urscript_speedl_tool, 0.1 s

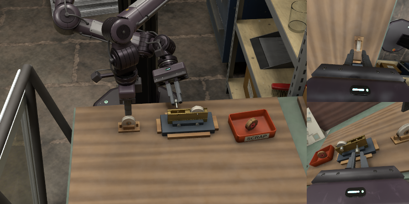R 66 1057 1073, 19 40 -90, -95 31 -6, 13. L -89 1013 996, 0 100 0, -8 0 100, 25. Base. Camera 1127, -1 70 71, 100 1 0

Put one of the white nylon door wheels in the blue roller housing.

speedl(in_tool([0.000, 0.000, 0.000, 0.00, 0.00, 0.00]), a=5) # right
rq_move(255) # right
speedl(in_tool([0.008, -0.003, 0.021, -0.03, -0.01, 0.04]), a=5) # left
rq_move(198) # left
set_base([0.000, 0.000, 0.00])
